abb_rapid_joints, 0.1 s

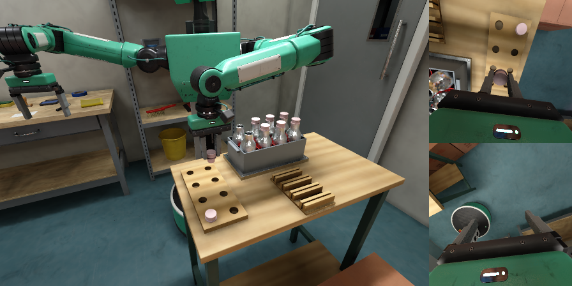R joints 5 105 -1 110 105 -89 19, 440 -536 257, 0 0 -100, 0 -100 0, 110. L joints 98 13 -102 87 -82 80 -93, 598 -26 151, 2 0 -100, 25 -97 0, 30. Torso joints 585. Base. Camera 1114 -59 466, -88 8 -48, 11 99 -4
T_ROB_R: MoveAbsJ [5.4,104.8,-1.1,110.1,105.4,-89.0,19.2], vmax, fine, tool0;
T_ROB_R: g_MoveTo 110.0;
T_ROB_L: MoveAbsJ [98.2,12.7,-101.6,86.6,-82.5,80.3,-93.2], vmax, fine, tool0;
T_ROB_L: g_MoveTo 30.5;
Set_torso [585.5];
Set_base [0.0,0.0,0.0];

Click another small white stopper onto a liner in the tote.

T_ROB_R: MoveAbsJ [5.3,104.9,-1.1,110.0,105.3,-89.0,19.1], vmax, fine, tool0;
T_ROB_L: MoveAbsJ [100.4,18.3,-100.9,96.7,-81.7,81.2,-88.8], vmax, fine, tool0;
T_ROB_L: g_MoveTo 0.3;
Set_base [-0.1,0.0,0.0];
